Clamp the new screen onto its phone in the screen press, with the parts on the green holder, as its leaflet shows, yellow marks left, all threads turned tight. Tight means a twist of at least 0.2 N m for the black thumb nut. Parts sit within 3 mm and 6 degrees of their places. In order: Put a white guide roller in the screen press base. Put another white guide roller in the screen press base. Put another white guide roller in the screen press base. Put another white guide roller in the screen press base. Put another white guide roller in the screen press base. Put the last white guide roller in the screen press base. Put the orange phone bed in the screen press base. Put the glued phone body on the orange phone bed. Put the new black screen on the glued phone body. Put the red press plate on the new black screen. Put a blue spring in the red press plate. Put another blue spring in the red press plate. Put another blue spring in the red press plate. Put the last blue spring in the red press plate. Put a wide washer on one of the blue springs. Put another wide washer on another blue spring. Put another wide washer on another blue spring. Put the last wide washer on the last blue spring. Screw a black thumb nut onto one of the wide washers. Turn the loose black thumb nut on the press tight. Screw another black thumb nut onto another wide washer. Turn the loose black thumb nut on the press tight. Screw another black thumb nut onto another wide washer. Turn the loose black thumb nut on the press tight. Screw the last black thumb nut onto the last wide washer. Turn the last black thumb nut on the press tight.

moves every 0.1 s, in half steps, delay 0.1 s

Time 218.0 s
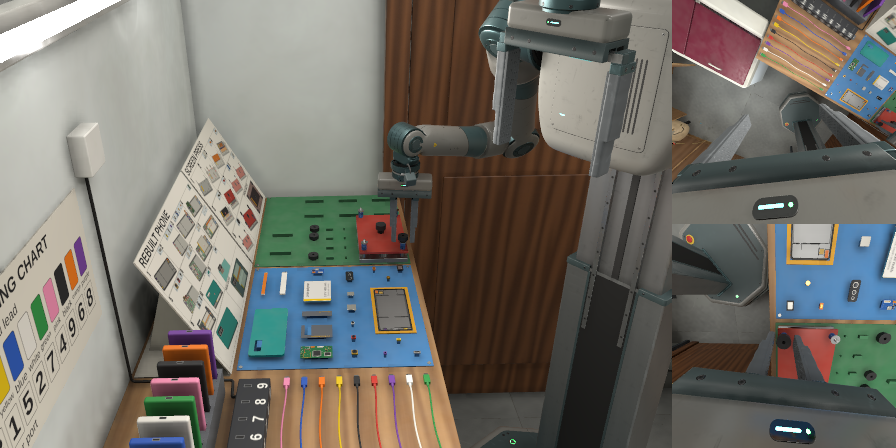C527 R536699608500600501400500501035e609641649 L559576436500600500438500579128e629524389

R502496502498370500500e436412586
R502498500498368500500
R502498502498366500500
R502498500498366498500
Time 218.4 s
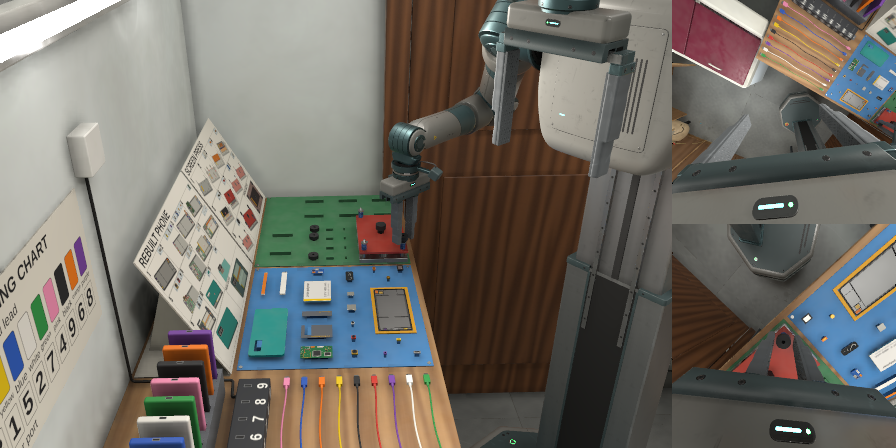C527 R536699608500600501431500428035e598625666 L559576436500600500438500579128e628524389

R502498500500366498500e386398559
R502498500500368500500
R504498499498368500500e377394534
R504498501498368498500
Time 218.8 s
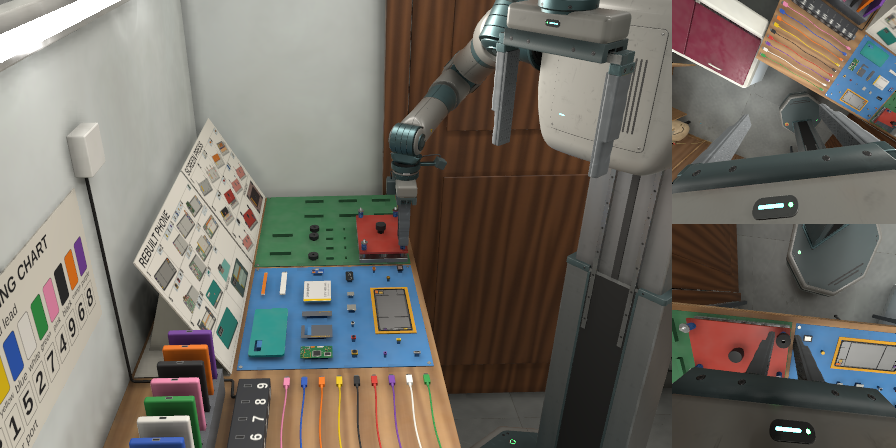C527 R536699608499600501507501400035e579607677 L559576436500600500438500579128e629524389

R504498501500366498500
R502498500500366500500e397428497
R504498499500368500500e442460497
R504498499500368500500e477484499
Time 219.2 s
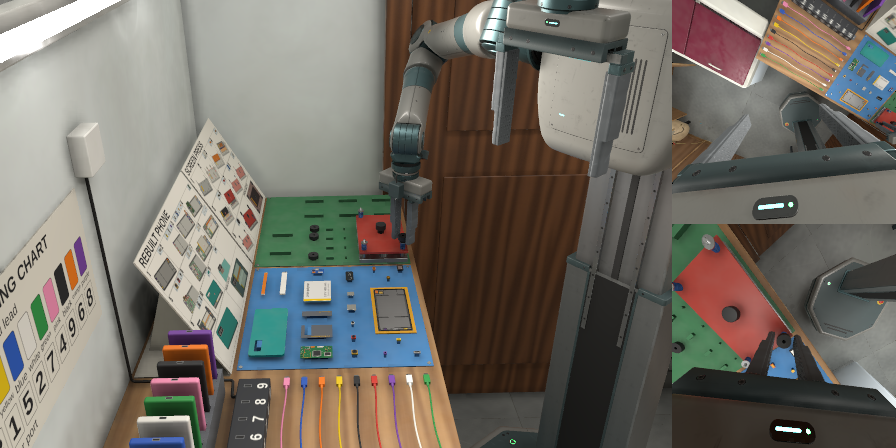C527 R536699608500600500579500439035e557591680 L559576436500600500438500579128e629524389

R504496499500368498500e494496501
R502496500500366500500e496498499
R502498500500366500500e496500499
R502500500500366500500e496500501
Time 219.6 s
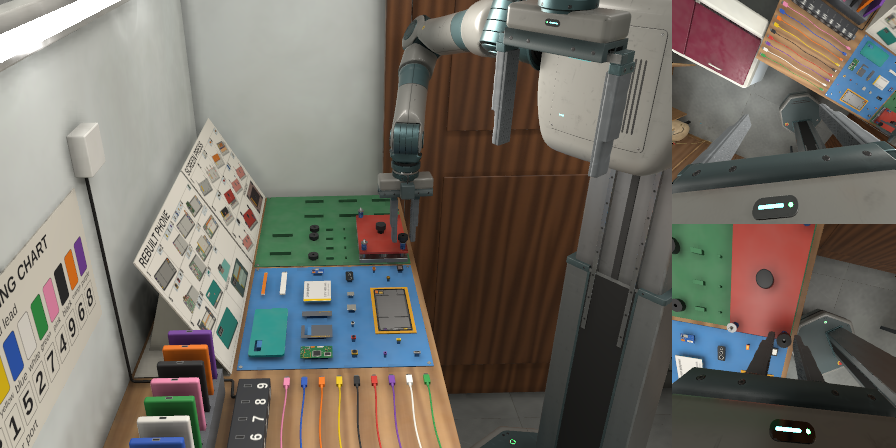C527 R536699608500600500599500516035e554589679 L559576436500600500438500579128e629524389

R502498500500366500500e496500499
R502498500500366500500e496500499
R502498500500366500500e496500499
R504498501500370500500e495500497
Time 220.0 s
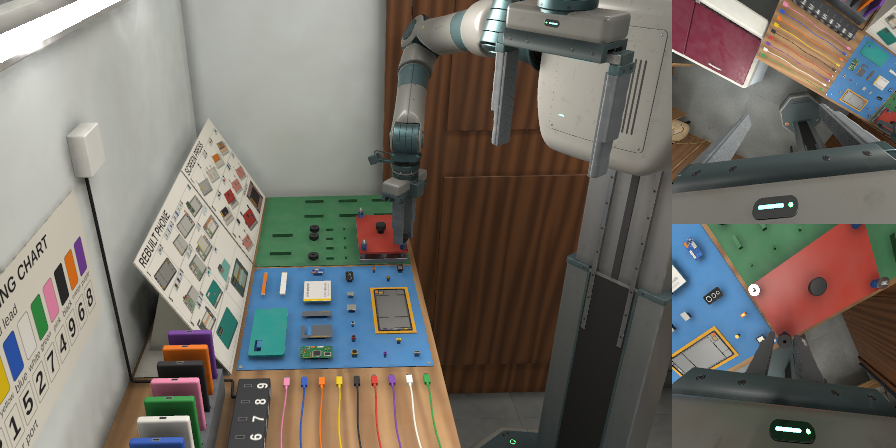C527 R536699608500600500545500589035e554588679 L559576436500600500438500579128e629524389

R504498501500404500500e496500499
R502498502500452500487
R502498500500520500500
R502498498500580500500
